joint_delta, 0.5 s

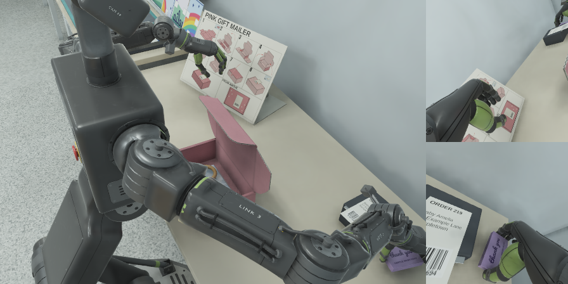R joints 72 57 -95 75 52 -39 54, 594 -412 846, 3 0 -100, 97 -24 3, 80, tips 15 0 124, 21 94 125, 4 96 125, -13 96 122, -28 90 109. L joints -18 66 22 123 75 -49 -4, 433 343 1003, 28 -12 -95, -86 41 -31, 30, tips 15 -24 125, 21 -69 125, 4 -70 126, -12 -70 122, -28 -72 109. Torso joints 455. Base. Camera -76 -728 1733, 32 68 -66, 90 -43 -1

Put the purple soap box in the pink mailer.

R531522515535525458474486t500516500i500492501m500496500r500498500l500500500 L500500499500500500500499t500500499i500500500m500500500r500500500l500500500
